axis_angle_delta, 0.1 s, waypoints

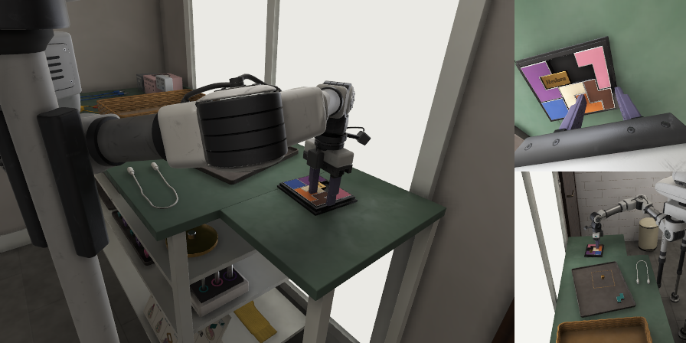R 547 -432 29, -1 1 -100, -69 -72 0, 53. Base. Camera -143 -457 403, 87 23 -43, 27 -96 3

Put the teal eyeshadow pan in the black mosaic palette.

position: 0.0 0.1 0.0; rotation: -0.34 -0.63 0.70 0.7; gripper: 4.9
base: 0.0 -0.1 0.0
